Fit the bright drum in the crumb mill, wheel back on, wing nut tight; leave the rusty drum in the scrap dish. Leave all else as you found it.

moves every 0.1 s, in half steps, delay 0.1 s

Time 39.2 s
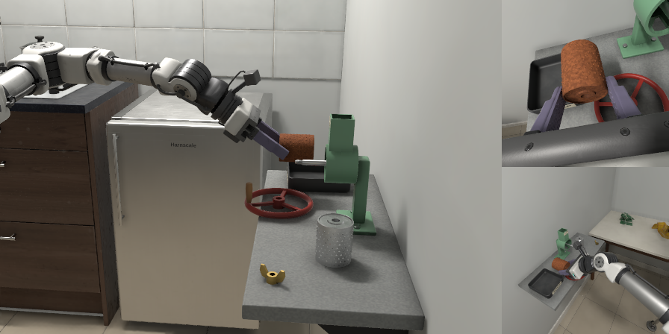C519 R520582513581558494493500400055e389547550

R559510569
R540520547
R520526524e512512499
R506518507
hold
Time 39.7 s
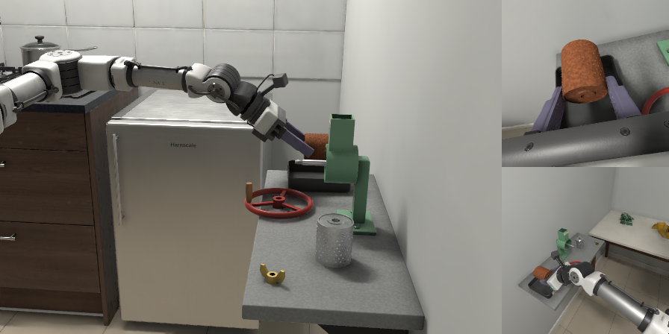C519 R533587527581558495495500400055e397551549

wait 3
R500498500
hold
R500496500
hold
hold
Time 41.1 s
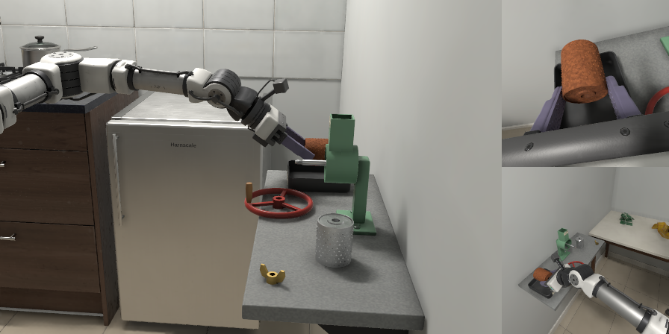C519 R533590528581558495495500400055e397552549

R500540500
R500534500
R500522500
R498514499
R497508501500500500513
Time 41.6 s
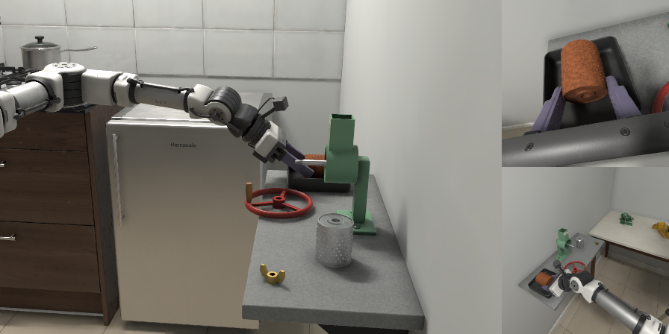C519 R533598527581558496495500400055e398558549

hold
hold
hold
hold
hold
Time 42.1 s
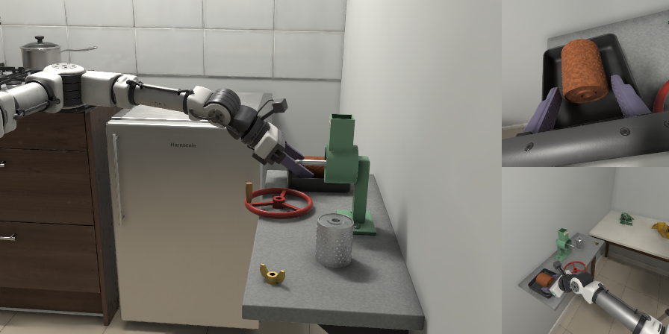C519 R533599528581558495495500400068e397559550

R500494500
R496480500
R489458495
R482434487e485454500
R480428467500500504508
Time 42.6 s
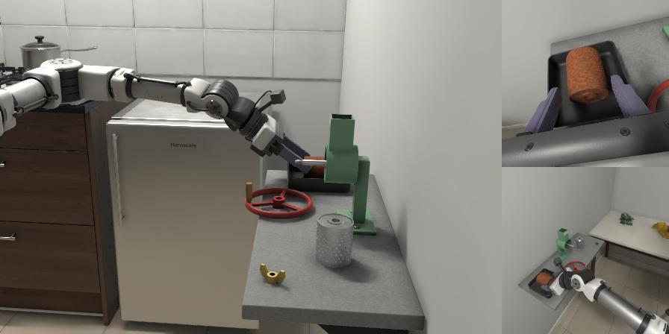C519 R531593527581558496495500400068e396556550

R484436440501500507500
R491444419500502509500
R494450407499502511500e532444479
R494452403501502512500e538440474
R492452402501500512500e539444472
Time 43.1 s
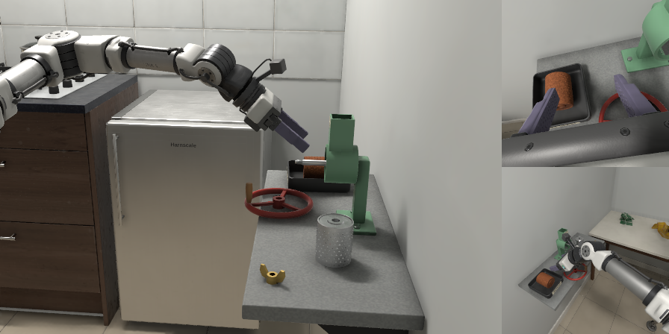C519 R528576507576564495494500400076e399541547

R494454403501500512500e545454470
R494458403501502512500e552482473
R495466405499502511500e556494473
R497478406499502511500e563508472
R499490407499502511500e564502466
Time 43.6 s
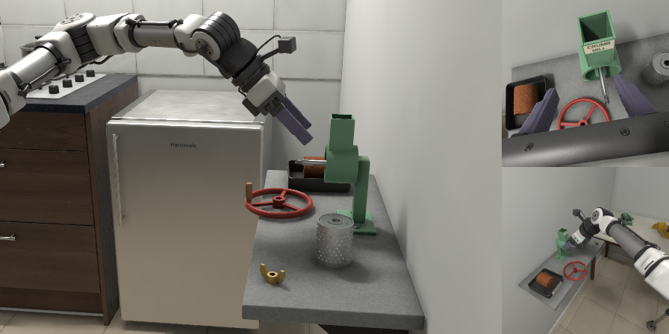C519 R526565481569572495493500400076e412532539

R501506410501500512500
R503518411502500510500
R503530411500502509500e567524460
R506544415500502509500e567536460
R509558418500502509500e563526454
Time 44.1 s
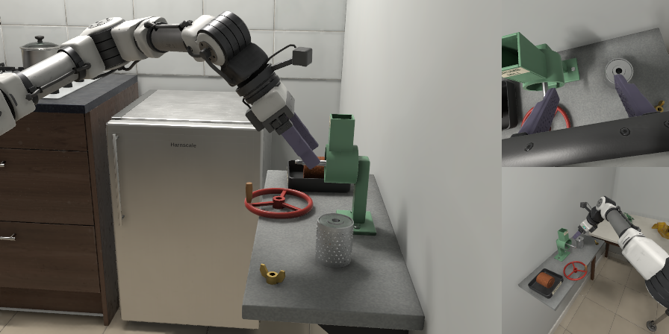C519 R526570456561579495492500400076e430533528

R508554431501500507500e550516457
R505540452499500506500e535510468
R504524473
R501510489
hold
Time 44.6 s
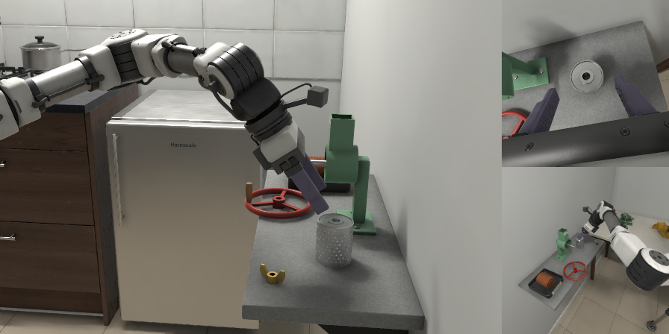C519 R528581443557582495491500400076e441538519

hold
hold
R510516498
R519532498
R528544497
R529546498
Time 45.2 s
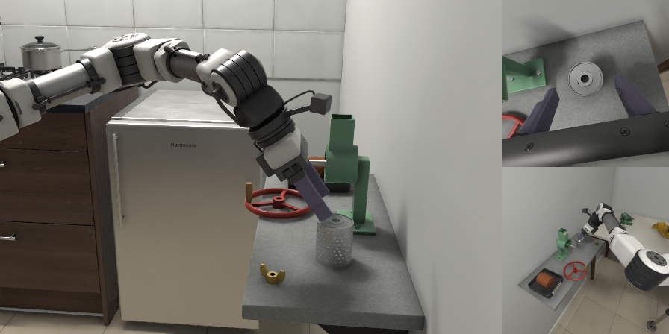C519 R530584442557582495491500400076e443540518

R521534498
R512518499
R506506501
R502502501
hold
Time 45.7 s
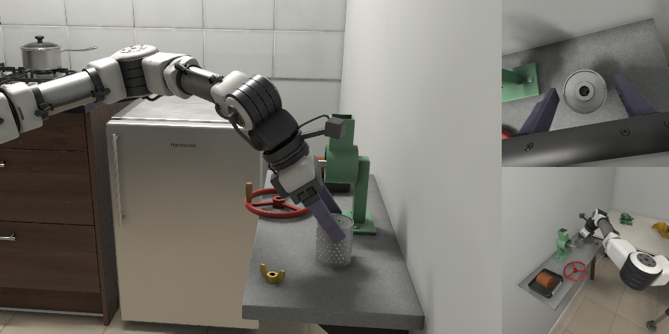C519 R535591442557582495491500400076e446545516

R500500500500500500460
R500500500500500500460
R500500500500500500460
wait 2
R500500500500500500460
R500500500500500500490
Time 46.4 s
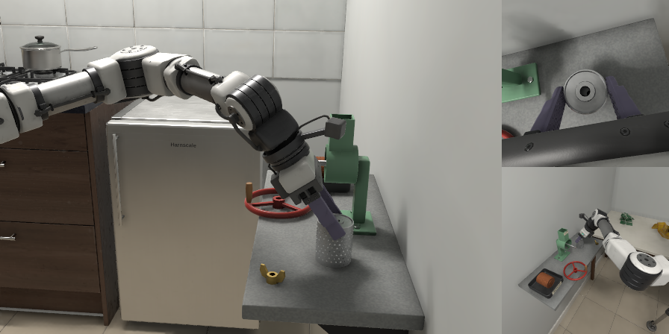C519 R535591442557582495491500400055e446545516

R500500500500500500490
R500498500502500501490
R500492500
R498482499498500499500
R486474502495496496500
R475472506493492492500e477482522
R475480511486486487500
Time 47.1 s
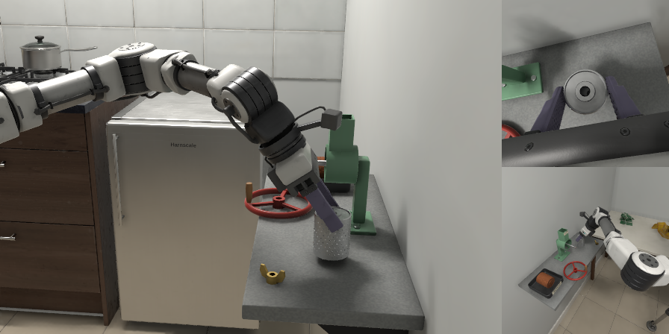C519 R533588442559581494493498400055e445543517

R481488513479482484500
R483494512475480482500
R485492513476480480500
R485492513478478481500
R484494515478478481500
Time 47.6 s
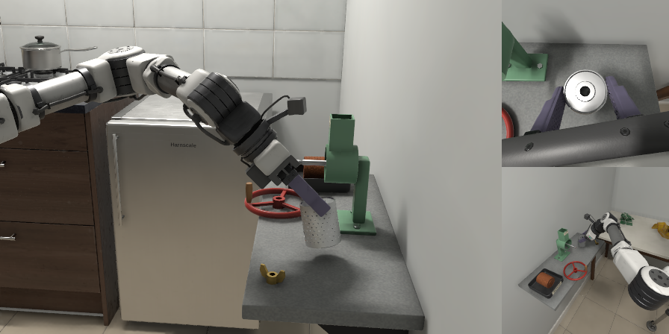C519 R528584446572568491509478403055e437546526

R484494515478478481500
R484494515476480480500
R483494514476480480500
R482494516478478481500
R484492515478478481500
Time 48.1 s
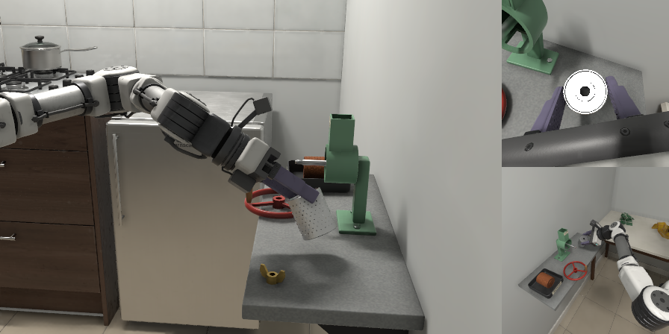C519 R523583450585552494522455414055e431557533

R484492517476478480500
R484494517476478480500
R484494517478478481500
R484494517478478481500
R482492516477478478500
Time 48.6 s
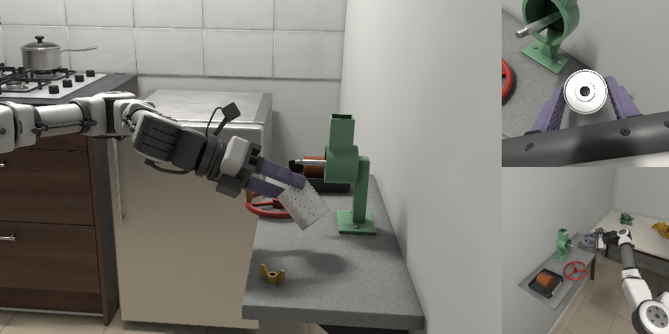C519 R519581454593537502528435430055e428570535

R481492518477480478500
R481494518478480481500
R483494518478478481500
R482492516476478480500
R481494518478478481500
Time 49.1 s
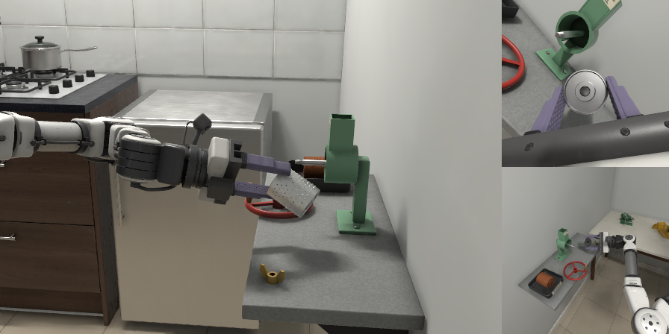C519 R514579460597519517525415454055e426584533

R480494519478478481500
R480494519476478480500e502530486
R480494519476478480500e503530484
R480494519478478481500
R481494518478478481500
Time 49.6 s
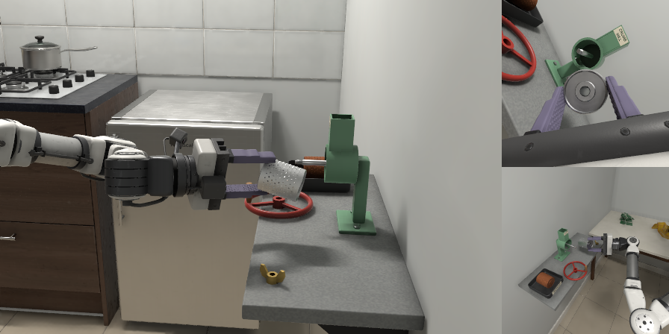C519 R508578465594507534515403479055e426594529

R479496517479480479500
R479496517478480481500
R484496515483484485500e503530479
R491498509489490491500e499528482
R496498505e496518489
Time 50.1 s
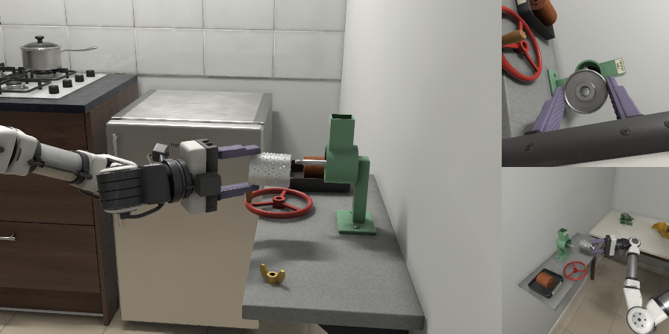C519 R503577469587501549501400499055e427603524

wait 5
R500500500
hold
hold
R503500512501498498500
R504500526
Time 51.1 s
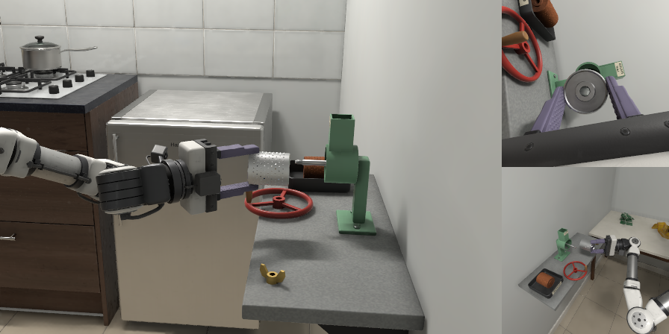C519 R503577470587500549500400500055e427605523

R504500539500498500500
R505500546
R505500537500498500500
R504500526
R505500513
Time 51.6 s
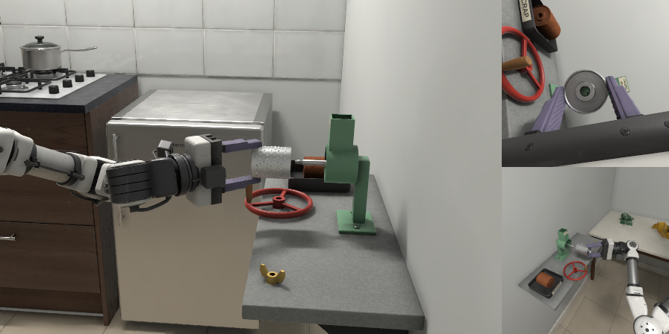C519 R504577479586500551500400500055e419605528

R507500503
R509500500
R512500499
R514500498
R517500497
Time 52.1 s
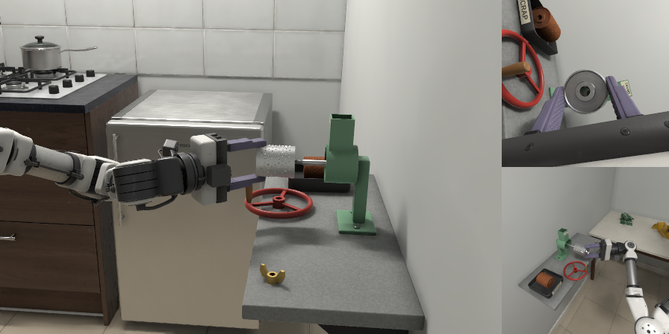C519 R506577481586500551500400500055e419605528

R523498497
R532498497
R544500496e525488489
R551500495e528488487
R554500496e529488485
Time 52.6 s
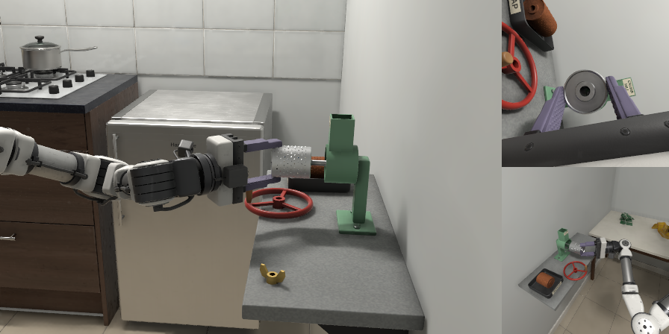C519 R514577480586500552500400500055e424604526

R553500496e527488484
R548500496
R544500496
R533500495
R523500497
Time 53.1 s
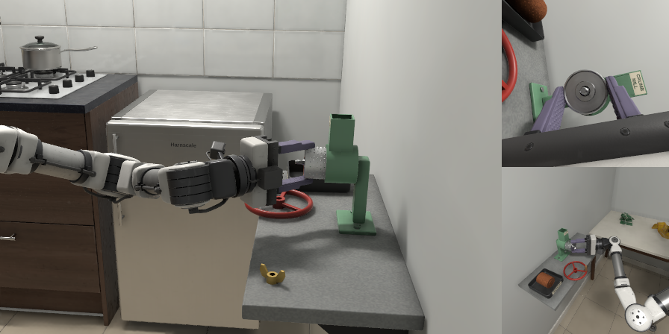C519 R528577479586500551500400500055e431601522

R516500499
R512500499
hold
hold
R504498500
R502500501500502500515
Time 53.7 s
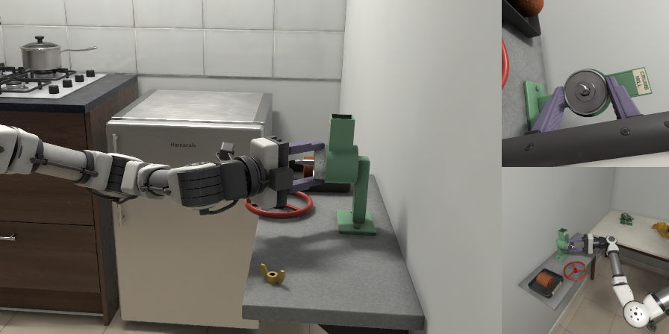C519 R531577479585500552500400500055e432601520

hold
hold
hold
R500500500
hold
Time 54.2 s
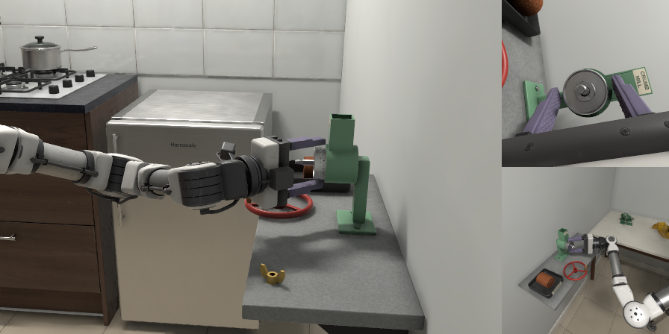C519 R532577479586500551500400500070e432601520

R496500500
R488500501
R477500503
R461500504502502505500
R454500505505506509500e471496529
